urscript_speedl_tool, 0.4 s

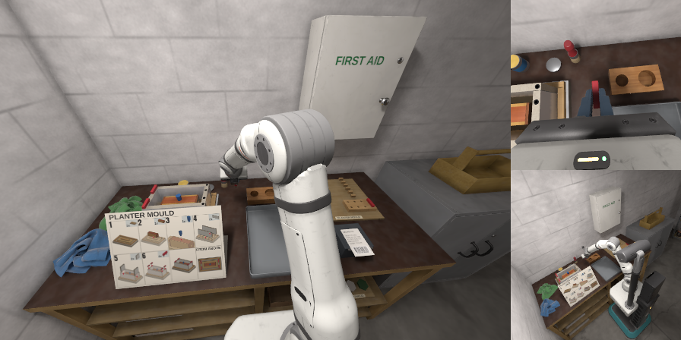R -94 515 628, -4 83 55, 100 -1 8, 12. Base. Head -5 36. Camera 704, 0 59 81, 100 0 0

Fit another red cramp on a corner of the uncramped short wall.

speedl(in_tool([0.020, -0.231, 0.013, 0.01, 0.01, 0.00]), a=5)
rq_move(254)
set_base([0.000, 0.000, 0.000])
set_head([0.00, 0.00])
